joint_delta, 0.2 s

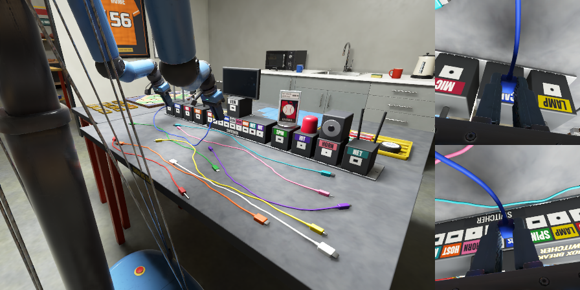R joints -39 16 74 -17 -72 43, 527 68 101, 42 -2 -91, 2 100 -1, 19. L joints 35 12 81 15 -72 -36, 526 462 100, 42 0 -91, -2 100 0, 19. Torso joints 831. Base. Camera -172 -624 377, 65 65 -39, 71 -71 -1

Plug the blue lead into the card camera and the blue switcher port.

R503519438502547494481 L493513447502541494481 B500500500
